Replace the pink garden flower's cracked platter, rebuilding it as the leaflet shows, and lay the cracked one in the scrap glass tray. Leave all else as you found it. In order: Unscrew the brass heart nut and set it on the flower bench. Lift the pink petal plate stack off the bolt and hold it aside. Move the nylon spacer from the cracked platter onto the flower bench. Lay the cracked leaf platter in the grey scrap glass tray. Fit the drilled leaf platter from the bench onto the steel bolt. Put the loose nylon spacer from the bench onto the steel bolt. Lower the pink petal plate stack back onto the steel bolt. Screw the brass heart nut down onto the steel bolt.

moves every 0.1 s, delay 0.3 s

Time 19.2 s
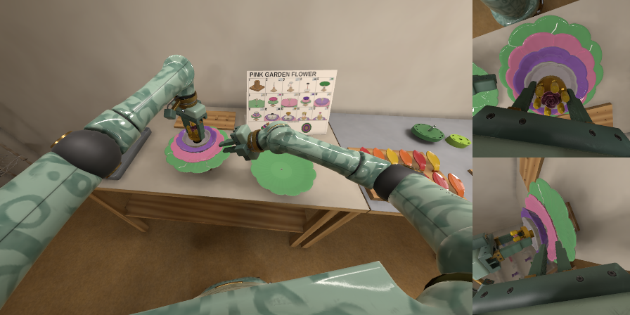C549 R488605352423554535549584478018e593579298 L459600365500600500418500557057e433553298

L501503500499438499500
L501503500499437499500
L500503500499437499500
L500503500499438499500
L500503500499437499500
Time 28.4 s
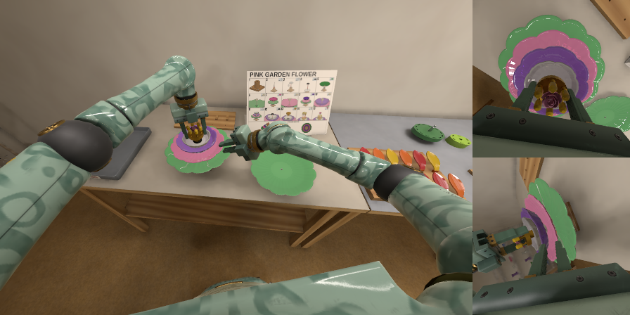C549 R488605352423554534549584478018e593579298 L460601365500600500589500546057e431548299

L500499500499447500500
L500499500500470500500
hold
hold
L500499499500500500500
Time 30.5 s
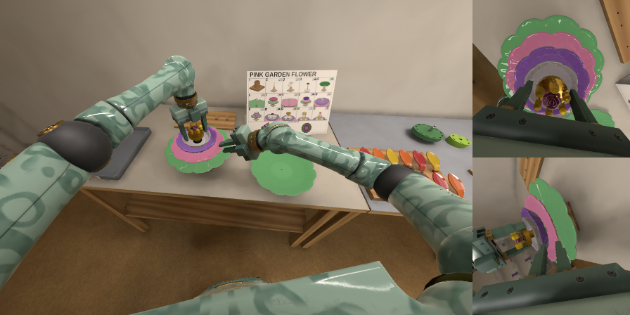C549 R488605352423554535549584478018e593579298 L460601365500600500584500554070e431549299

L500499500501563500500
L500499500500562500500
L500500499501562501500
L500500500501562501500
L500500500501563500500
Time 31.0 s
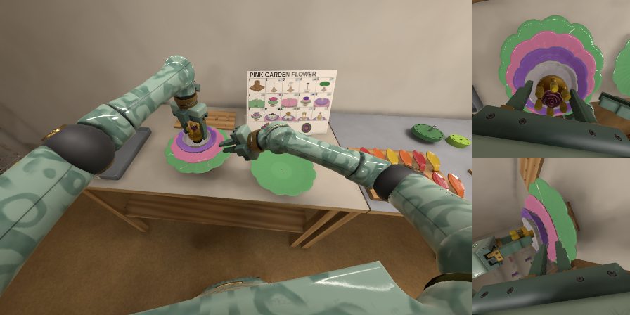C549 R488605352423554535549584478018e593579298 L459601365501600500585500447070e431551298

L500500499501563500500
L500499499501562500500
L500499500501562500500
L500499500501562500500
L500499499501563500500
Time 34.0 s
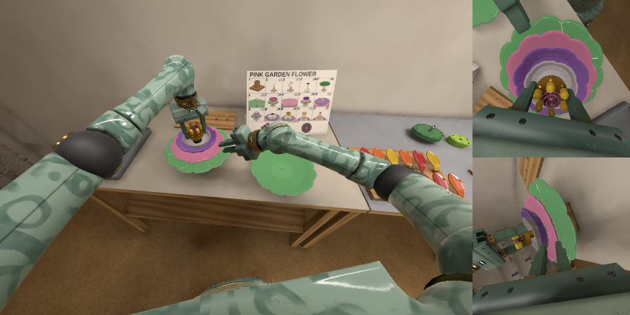C549 R488604352423554535549584478018e593579298 L460601365500600500417500444057e433554298

L500500499500437500500
L500500499499438500500
L500500499499438499500
L500500499499437500500
L500500499499437500500
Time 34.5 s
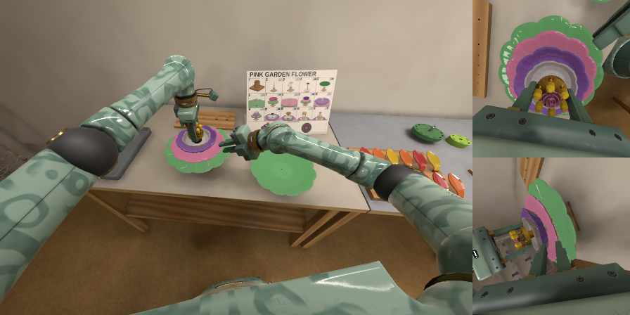C549 R488604352423554535549584478018e593579298 L460601365500600500515500401057e432552298

L500500499499438499500
L500500499499438499500
L500500499499438499500
L501500499499438499500
L501500499499437499500e497493501
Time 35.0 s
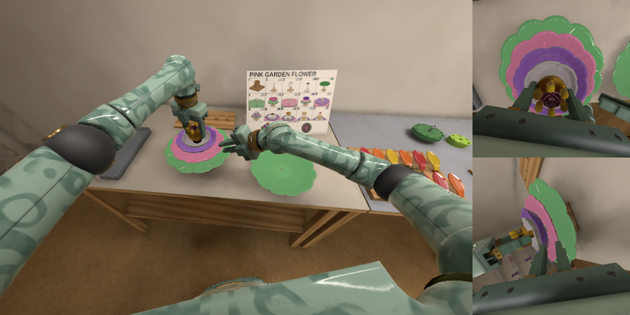C549 R488604352423554535549584478018e593579298 L459600365500600500595500470057e431551298

L500500499499437499500
L500500500500437499500
L500500500500438500500
L500500500499438500500
L500500500499447500500
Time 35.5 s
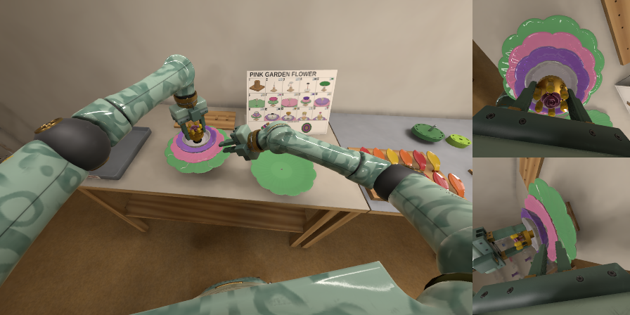C549 R488604352423554535549584478018e593579298 L460600365500600499568500573057e431548299

L500500499500469500500
hold
hold
hold
L500500499500500500513
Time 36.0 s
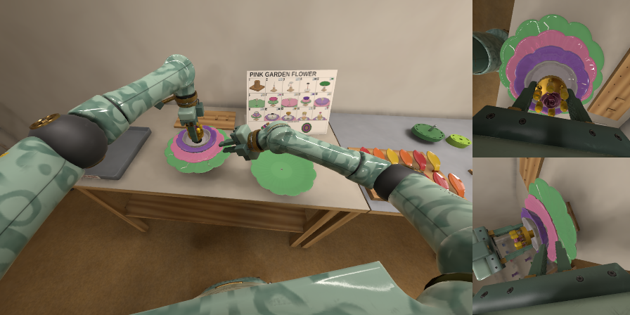C549 R488604352423554535549584478018e593579298 L460600365500600500493500600057e430546299

hold
hold
L500499500
L500499500500510500500
L500499500500533500500
L500500499500552500500
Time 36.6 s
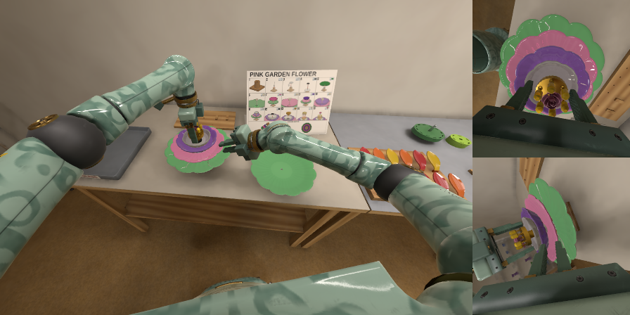C549 R488604352423554535549584478018e593579298 L460600364500600500492500600070e429546299

L500499499501561500500
L500499500501563500500
L500499500501563500500
L500500499501562500500
L500500499501562500500
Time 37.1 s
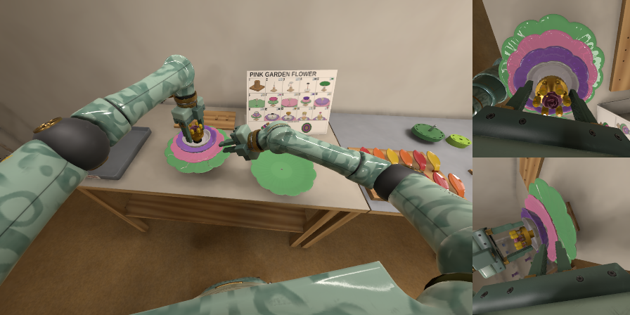C549 R488604352423554535549584478018e593579298 L460600364501600500552500585070e430548299

L500499500501562501500
L501499500501563501500
L500500499501563500500e500500500
L500500499501562500500
L499499500501562500500
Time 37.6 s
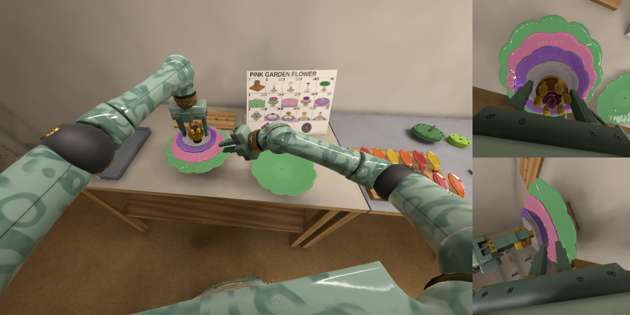C549 R488604352423554535549584478018e593579298 L460600365500600500598500479070e432551299

L500499500501563500500
L500499500501563500500
L500500499501563501500
L500500499501562501500
L501499499501562500500
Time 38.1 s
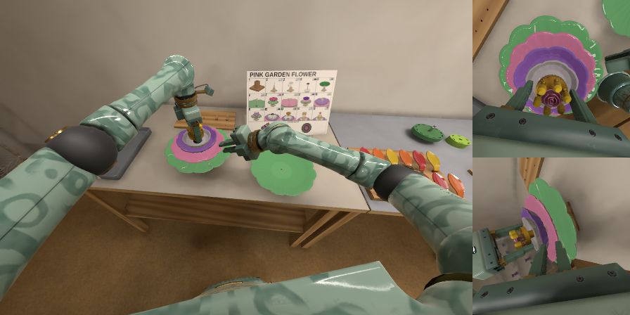C549 R488605352423554535549584478018e593579298 L459600365501600500523500403070e432552298

L501499500501562500500
L500500500501562500500
L500500499501563500500
L500499499501563500500
L500499500501562500500
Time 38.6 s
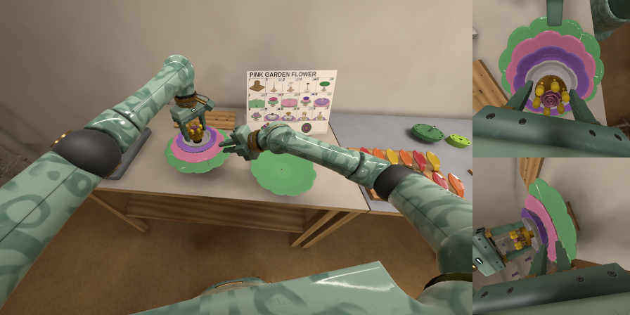C549 R488605352423554535549584478018e593579298 L460601365500600500430500428070e433553298

L500499500501562500500
L499500500501553500500e498499500
L500500500501531500500
hold
L500499499
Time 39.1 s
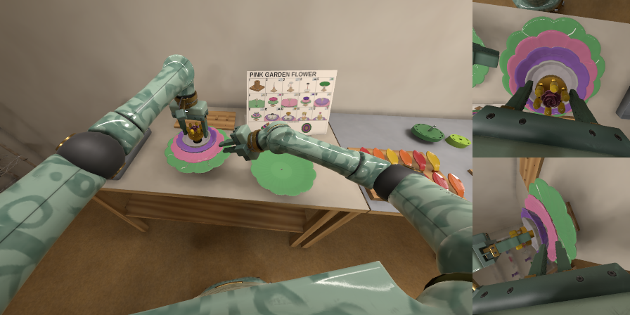C549 R488605352423554535549584478018e593579298 L460601365501600499405501531070e434554298

hold
hold
L500500499500500500478
hold
hold
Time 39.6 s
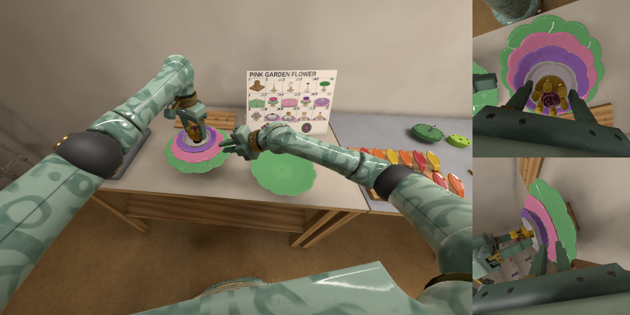C549 R488605352423554535549584478018e593579298 L459600365501600500417501556070e433554298

hold
L500499500500490500500
L500499500499468500500
L500499500499448500500
L500499499499439500500
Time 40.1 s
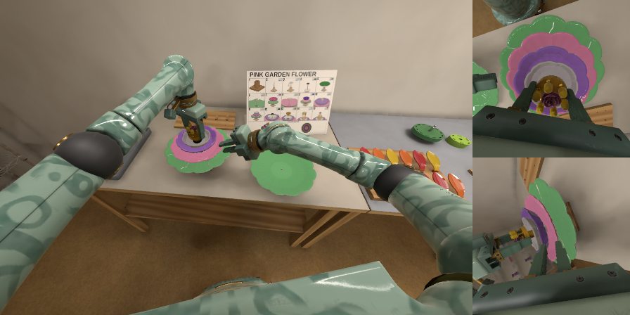C549 R488605352423554535549584478018e593579298 L460600365501600500417501556057e433554298

L500499499499437500500
L500499499499437500500
L500499499499438500500
L500499499499438500500
L500499499499438500500
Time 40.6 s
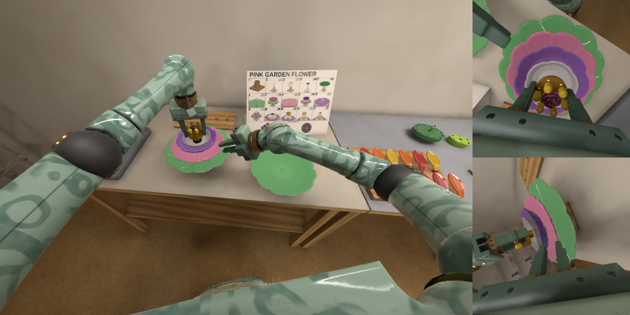C549 R488605352423554535549584478018e593579298 L460600365500600500403500474057e433553298

L500499499499437500500
L500499499499437500500
L500499499499437499500
L500499499499438499500e496495501
L500499499499438500500
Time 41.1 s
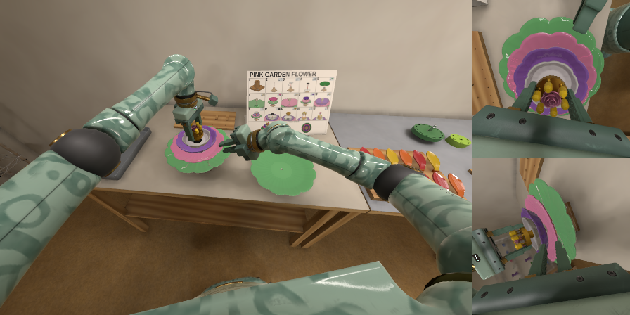C549 R488605352423554535549584478018e593579298 L460600365500600500492500400057e433552298

L500499499499437500500
L500499499499437500500
L500499499499438499500
L500499499499438499500
L500499499499438499500
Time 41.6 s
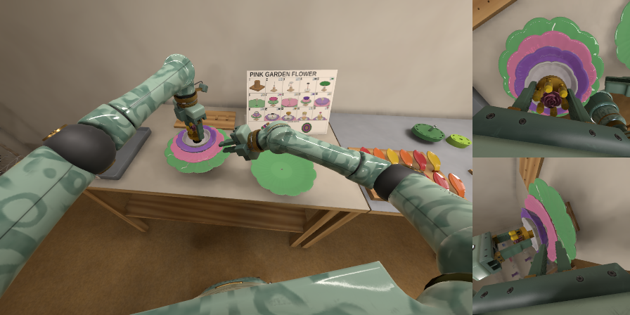C549 R488604351423554534549584478018e593579298 L460600365500600500580500440057e431550298

L501500499499437499500
L501500499499437499500
L501500499499437499500
L501499499500438499500
L500499499500438500500
